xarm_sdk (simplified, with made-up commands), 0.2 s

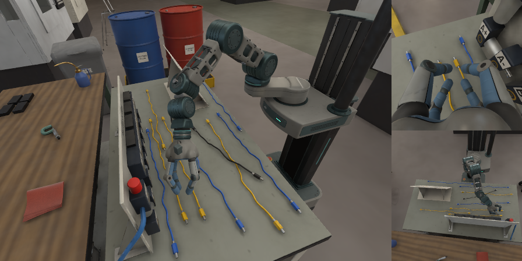R 662 288 84, 20 62 -76, 51 -73 -46, 34, tips 0 -27 158, 26 0 157, 0 27 158, -26 0 157. Base. Camera 693 653 632, -18 -74 -65, -96 28 -6
arm.set_servo_cartesian([662.0, 288.5, 84.1, -148.5, -27.5, 19.0])
arm.set_gripper_position(182)
arm.move_thumb(0.0, -26.6, 157.7)
arm.move_index(26.2, 0.0, 157.2)
arm.move_middle(0.0, 26.7, 157.8)
arm.move_ring(-26.4, 0.0, 157.3)
base.move(0.0, 0.0, 0.0)

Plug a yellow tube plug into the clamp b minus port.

arm.set_servo_cartesian([668.1, 304.2, 76.9, -149.0, -27.3, 27.8])
arm.move_thumb(0.0, -26.5, 157.9)
arm.move_index(26.3, 0.0, 157.2)
arm.move_middle(0.0, 26.6, 157.8)
arm.move_ring(-26.0, 0.0, 157.2)
